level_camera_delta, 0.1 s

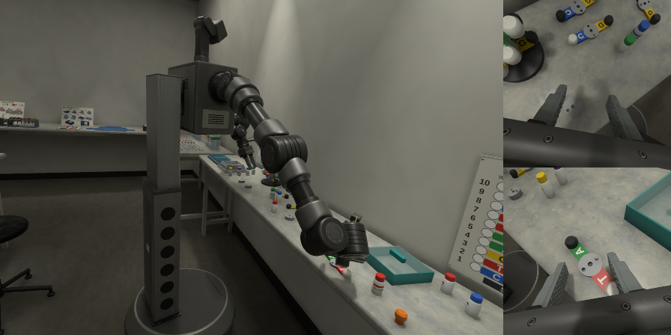R 308 418 683, 22 64 73, 96 0 -29, 58. L 36 332 1393, 47 86 -18, -37 0 -93, 58. Base. Camera 467, 2 24 97, 100 -9 0

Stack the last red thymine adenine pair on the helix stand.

R502505504500500500500 L500500500 B500500500
